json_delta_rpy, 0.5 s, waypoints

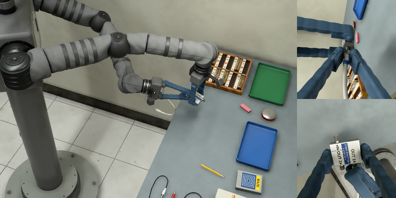R 718 -220 925, -3 3 -100, -72 -70 0, 54. L 683 -199 921, 95 -26 -19, -17 8 -98, 10. Camera 243 -1366 2241, 15 66 -74, 98 -21 2

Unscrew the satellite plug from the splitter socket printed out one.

{"right": {"position": {"x": 0.4, "y": -0.2, "z": 0.6}, "grip": 0.35}, "left": {"position": {"x": -1.2, "y": 0.4, "z": -2.8}, "rotation": {"roll": -34.6, "pitch": 34.3, "yaw": -2.3}, "grip": 0.05}}
